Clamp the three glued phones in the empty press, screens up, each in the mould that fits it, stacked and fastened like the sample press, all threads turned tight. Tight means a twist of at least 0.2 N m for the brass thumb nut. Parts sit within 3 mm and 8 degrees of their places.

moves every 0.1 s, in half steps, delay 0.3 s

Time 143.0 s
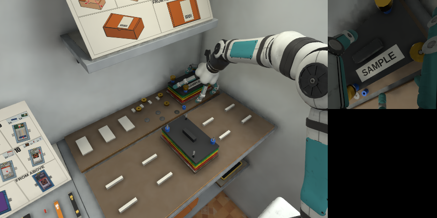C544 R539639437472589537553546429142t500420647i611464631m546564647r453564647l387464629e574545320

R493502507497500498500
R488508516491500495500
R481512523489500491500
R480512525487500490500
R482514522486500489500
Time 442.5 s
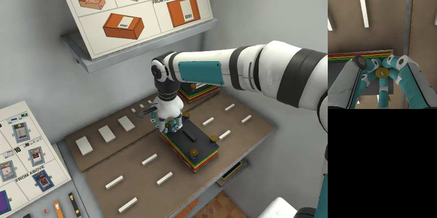C544 R504634369501600500538500593019t500483646i515493646m512513646r492516646l483497646e566537296

Ri476513482r511474482l527503482
hold
R503494499
Ri476514482r510473481
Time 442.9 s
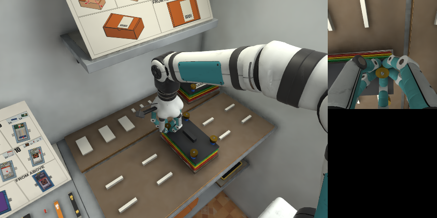C544 R504634369501600500538500593019t500483646i515493646m511513646r492516646l483496646e566537296

hold
hold
hold
R506494499502514501500
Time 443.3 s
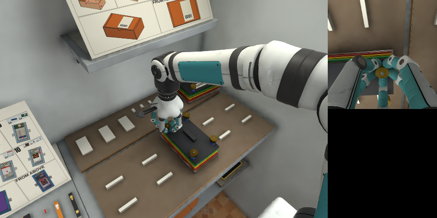C544 R504634369501600500538500593019t500483646i515494646m511514646r491515646l484495646e566537296

R503494499502526501500i475509483m487476483r514476482l525510483
R504494498500520500500i475505483m490474482r517479482l523514483
Ri475503483m491473482r519481482l522517482
Ri474502483r520481482l522517482
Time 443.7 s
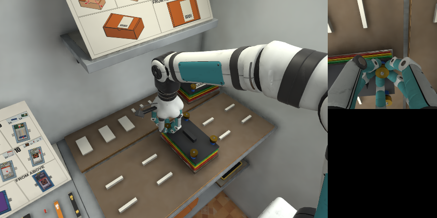C544 R504634370500600501544499590019t500483646i516500645m506517646r486511646l486489645e566537296

Ri474501483m491473482l522518482
hold
Ri473500483r520481482l521519482
R504494500500512500500
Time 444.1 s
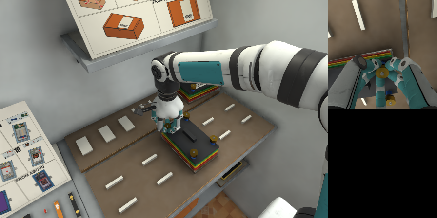C544 R504634369500600500549500587018t500484646i516500645m508516646r486511646l486491645e566537296

R504494500500524500500t500519488m485477482
R504494500500518500500i472502482m482479482
hold
Rm480481482l522514482
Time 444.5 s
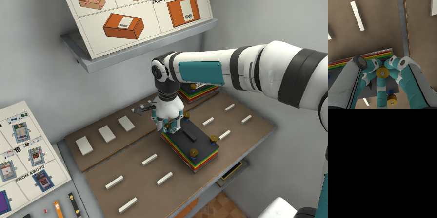C544 R504634369500600500555500584018t500484646i517497646m514512646r489514646l485494646e566537296

hold
R503494499500502500500m479482482
R503494499500512500500
R504494500500524500500
R504494500500518500500i472503481m478483482l523513483
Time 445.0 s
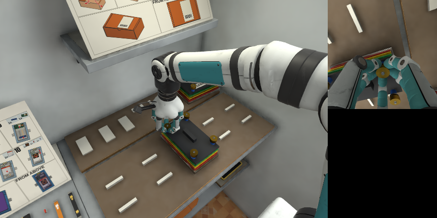C544 R504634369500600500559500581018t500484646i516496646m514511646r490514646l485495645e566537296

hold
R504494500500502500500m477483482r516477481
hold
Rm476484482
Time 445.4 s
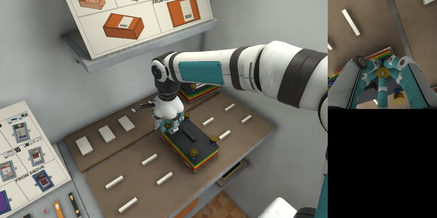C544 R504634369500600500568500573018t500484646i516496646m514512646r490515646l484495645e566537296

R504494500500502500500
R504494500500518500500
R504494500500536500500
R504494500500530500500
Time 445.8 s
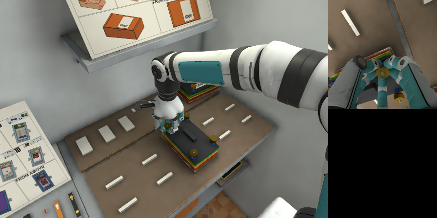C544 R504634369500600500569500572018t500484646i516496646m513512646r490514646l484495646e566537296

Rt501519488i472502481m475484482r517478481l523513482
hold
hold
R504494500502522501500
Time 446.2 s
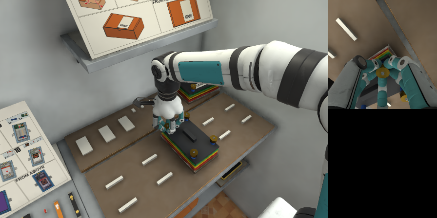C544 R504634369500600500581500559018t500484646i516496646m513512646r490514646l484494646e566537296

R504494500502540501500t501519488m475485482
R504494500500530500500
hold
hold
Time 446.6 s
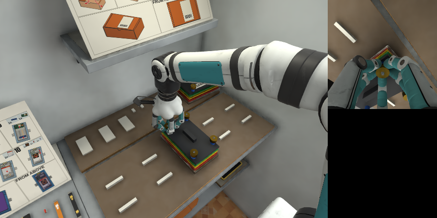C544 R504634369500600501587500550018t500484646i516496646m513512646r490514646l484494646e566537296

R504494500500522500500t501519489i472501482m474485482r518478481
R504494500500540500500
R506494499500530500500
hold
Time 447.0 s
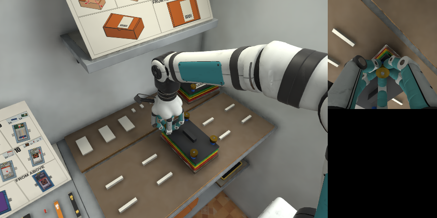C544 R504634369500600500592500540018t500484646i516496646m512513646r489514646l484494646e566537296

hold
R506494499500522500500t501519489i472500482m473486482l523514482
R506494499500538500500t501519488r519478480
R506494499500528500500t501519488m473486481
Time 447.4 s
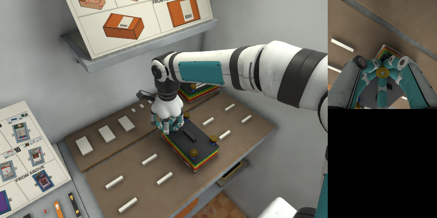C544 R504634369500600500597500524019t500484646i516496646m512513646r490514646l484494646e566537296

R506494499500512500500t501519488
Rt501519489i473502482m472487481r517477481l524512482
Rt501519489m471487481
Rt501519489
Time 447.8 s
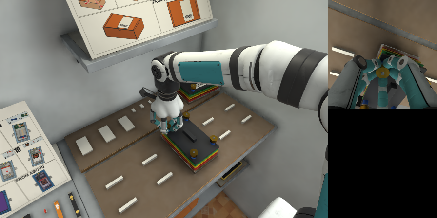C544 R504634369500600500600500505019t500483647i515494646m513513646r491515646l484495646e566537296

R506494499500504500500t501519489i474504483
R506494499500522500500t501519489m470487481l525511482
R506494499500538500500t502519489
R506496499500528500500t502519489i475505483r516476481l525510482
R504496498500512500500t501519488i476507483r515474479l526508481
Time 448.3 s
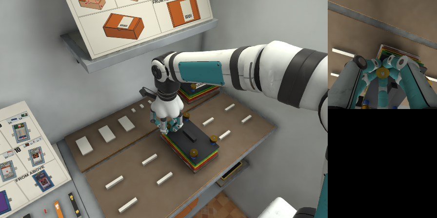C544 R504634370500600501600500502019t500483647i515493646m513513646r491515646l484496646e566537296

Rt501520488i476510483m482482483r514474480
Rt501520488m483481484r513474481
R504494498500502500500t501520488i476511483m484481484l526507482
R504494498499520502500t501520488i476512482m484480483r512473480
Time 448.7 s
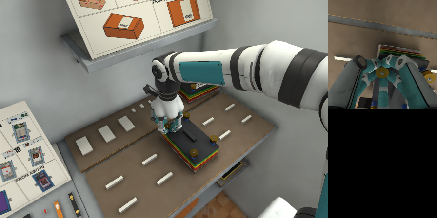C544 R504634370500600501599500485019t500483647i514491646m504517646r492516646l483497646e566537296

R504496498499538502500
R504496498500530500500t501520488i477514482m484480483r511472480l526506482
Rt501520488i478516482m484480483r509472480l527504482
hold
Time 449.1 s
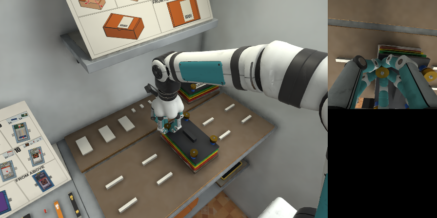C544 R504634370500600500596500472019t500483647i513490646m506516646r493516646l483498646e566537296

Rt501520488i479518482r507471480l528502482
R504494498498504499500
R501494498498512499500i479520482m484480483r506470480l528501482
R501496498500518500500i479521482l528501482
R504494498502514501500i480522482r505469480l528500482
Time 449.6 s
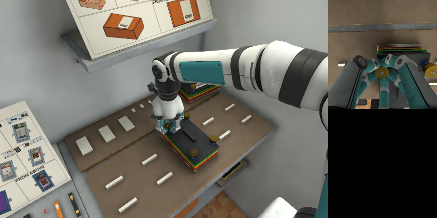C544 R504634370500600501595500468018t500483647i513490646m507516646r493516646l483498646e566537296

Ri480523481m483480483r504468480l528499482
R503496499i480525481m483480483l528498482
Rr509473481
Rt500515491i482518485m486484488r510482487l521502487
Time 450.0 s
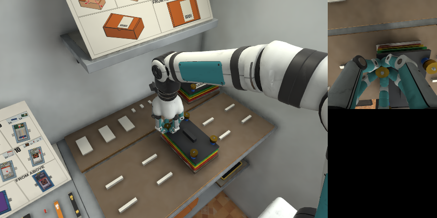C544 R504634369500600501592500460018t500483647i513490646m509515646r493516646l483498646e566537296

Rt500505497i494506496m495494496r504494496l508500496
Rt500499500i500499500m500499500r500501500l499500500
R503496499499502502500i501500500m500501500
R503494499499500502500t500499500r499500500
R503480499i501501499m500501499l500500499
R506464499500498500500t500498499i502501499m501502499r498501499l498499499
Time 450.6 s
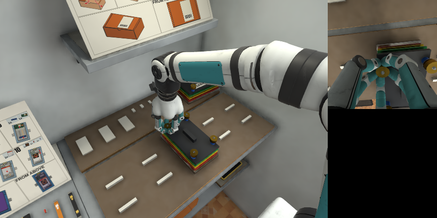C544 R504634369500600501592500460020t500482647i515489646m510516647r486512646l482498646e566537296

R515458495500492500500t500494499i506501499m504504499r497506499l494497499
R526462492502486501500i507502500m503503500r499507500l495496500
R531472491501482503500t500497500i505502501r501506501l497496501
R538482488500480500500i503502501
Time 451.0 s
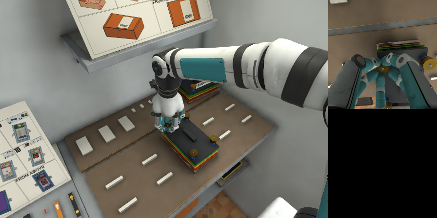C544 R504628369500600500592500461024t500480647i517489646m511517646r485513645l481497645e568536294

R554490481499472497500r501501501
R572490474499462497500i501501500
R590492468499454497500m501500500
R599496465498450496500
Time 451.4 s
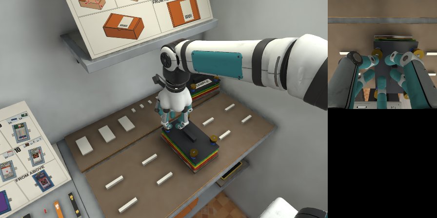C544 R512623367499600501597501475033t500475646i523491646m514520646r485519646l477493646e574534288

R595502467498452496500
R581508472498458496500r500501500
R558512479498468499500
R536514487500476500500
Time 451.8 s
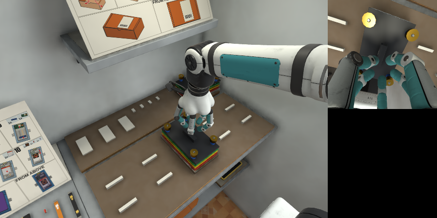C544 R531623360501600500600499510033t500476647i523492646m514520646r485519646l477493646e583533275

R524520491500482500500
R519522493499484502500
R512514496501490503500
hold
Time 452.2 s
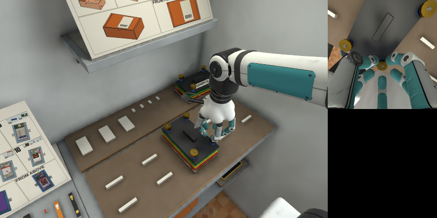C544 R541625356501600500595499530033t500476647i523492646m514520646r485520646l477493646e586533270

hold
hold
hold
hold
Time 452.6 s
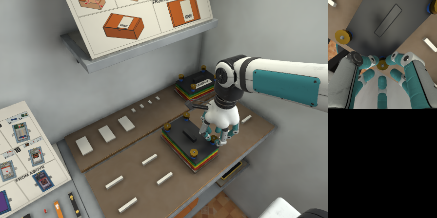C544 R544628355500600501593500538033t500476647i523492646m514520646r485520646l477493646e586534268

R500502500
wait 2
R502500501
hold
R502500501
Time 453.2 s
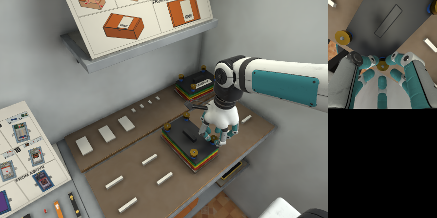C544 R543629355500600500593500538033t500476647i523492646m514520646r485520646l477493646e586533268

R502510501
R502520501
R502524501
R503520499t500502500i499501500m499499500r501499500l501500500
R502512501500500500500t500505500i496502500m497497500r503496500l504501500
hold
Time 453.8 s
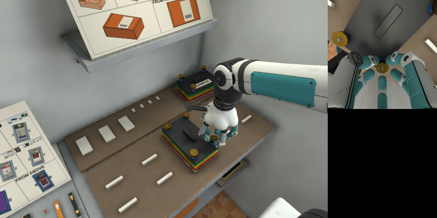C544 R543631355500600500593500538033t500476647i523492646m514520646r485520646l477493646e586533269

R502500501500502500500t500505500i496501500m498496500r503496500l504501500
R503498499t500503500i495501500m498496500r503496500l504501500
Rt500499500i495501500m498496500r503496500l504501500
Rt500499499i495502500m499498500r503496500l505501500
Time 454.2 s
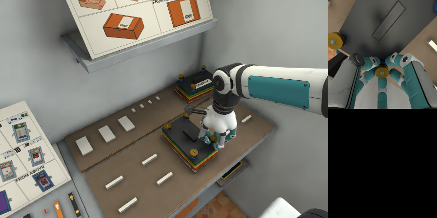C544 R543634355500600500593500538027t500479647i521493647m512518646r487518647l479494646e585533271

Rt500506497i495502497m497496497r503495497l505501497
R502500501500504500500t500515493i485505490m490487491r509487490l515505491
R500500500500522500500t500521489i476508482m485480483r515480482l524508483
R502498501500540500500t500521488i474509481m484478482r516478481l525509482
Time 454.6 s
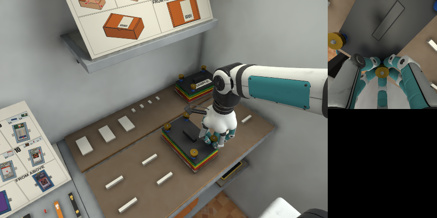C544 R544634355500600500593500537023t500479647i518494648m511515647r489515648l482494647e585533271

R502496501500548500500i475509482r514477482l525507483
R502494501500548500500
R503494499500530500500i477512483m484482484r511476483l526503483
Ri478514484m483482484r510475483l526502483
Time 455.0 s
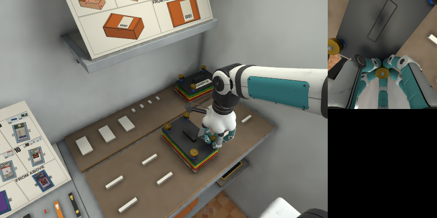C544 R543634355500600500598500522018t500482646i515493645m511513645r492515646l483496645e585533271

hold
Ri478515484m482483485r508475483l526502483
R501492498502504501500
R501492498502514501500i479516483r508474483l527501483
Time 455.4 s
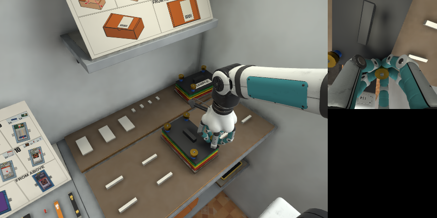C544 R544635355501600500600499500017t500483646i514491645m511511645r494515645l483497645e585533271

R501494498499524502500
R500494500499518502500
hold
R501494498i479517483m483483484r508474482l527501482
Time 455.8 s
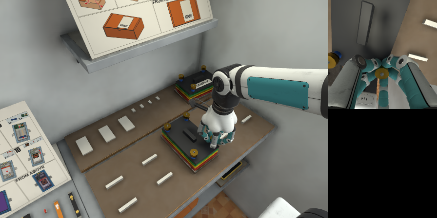C544 R544635355501600500600499495017t500483646i514492645m511512645r493515645l483496645e585533271

hold
R501494498500502500500
hold
R501492498500512500500
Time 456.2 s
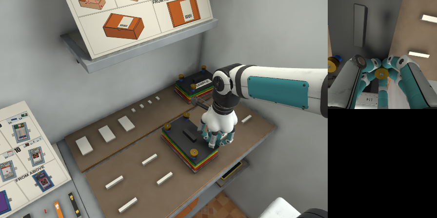C544 R544635355500600500599500488017t500483646i515493645m510512645r491514646l483495646e585533271

R501492498500524500500i478513484m486482485r511475482
R501492498500520500500
hold
hold
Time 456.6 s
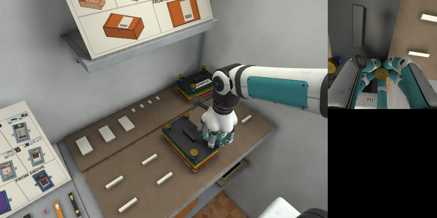C544 R544635356501600500599499484017t500483646i515496645m508513645r490513646l483495646e585533271

R501492498502514501500
R501492498502526501500i478512484l527504482
R501492498500520500500
Rl527507482
